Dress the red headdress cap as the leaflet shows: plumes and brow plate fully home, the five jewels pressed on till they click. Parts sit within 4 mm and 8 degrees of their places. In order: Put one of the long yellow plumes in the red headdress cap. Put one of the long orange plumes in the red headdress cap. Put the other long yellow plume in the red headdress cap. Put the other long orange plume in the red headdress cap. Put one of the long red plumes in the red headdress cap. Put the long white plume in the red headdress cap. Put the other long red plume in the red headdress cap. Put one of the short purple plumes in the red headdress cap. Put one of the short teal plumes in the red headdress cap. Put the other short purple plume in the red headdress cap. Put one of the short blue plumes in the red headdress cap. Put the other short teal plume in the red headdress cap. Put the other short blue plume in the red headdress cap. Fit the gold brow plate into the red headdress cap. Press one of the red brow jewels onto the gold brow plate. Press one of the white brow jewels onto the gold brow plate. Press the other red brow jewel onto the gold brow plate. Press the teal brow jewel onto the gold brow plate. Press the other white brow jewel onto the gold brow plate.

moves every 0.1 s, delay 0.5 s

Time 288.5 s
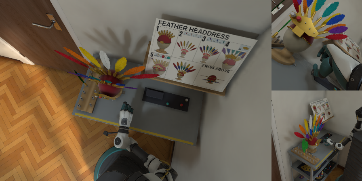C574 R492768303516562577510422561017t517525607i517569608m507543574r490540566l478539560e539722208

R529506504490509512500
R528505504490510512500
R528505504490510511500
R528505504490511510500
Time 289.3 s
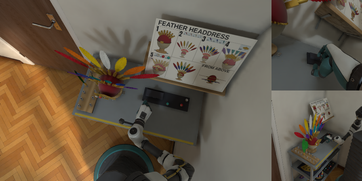C574 R518776305504586551552455572017t517525607i517569608m507543574r490540566l478539560e556711215

R530502503489514506500
R529502503489515505500
R530501503489515504500
R530500502490516502500
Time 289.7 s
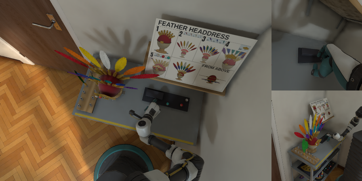C574 R531779307498593537570475567017t517525607i517569608m507543574r490540566l478539560e565701224

R529499501491516501500
R529498501491517500500
R528497501492517500500
R528496501492517500500
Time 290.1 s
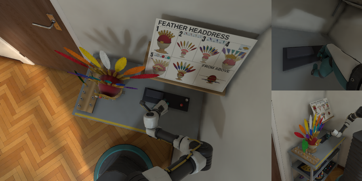C574 R545781307496597522584491553017t517525607i517569608m507543574r490540566l478539560e570688238

R530496500493517500500
R532496500494517499500
R534497500495517499500
R534499501497513498500
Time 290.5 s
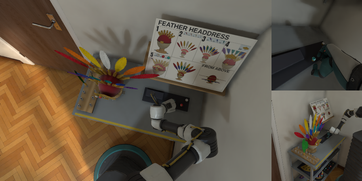C574 R558781308499599510595498531017t517525607i517569608m507543574r490540566l478539560e570677250

R532502502499508497500
R524506500500505497500
R513510499500502497500
R505508498
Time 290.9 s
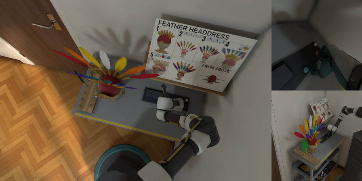C574 R572781308501600502600499506017t517525607i517569608m507543574r490540566l478539560e568670258

hold
hold
hold
R497498498
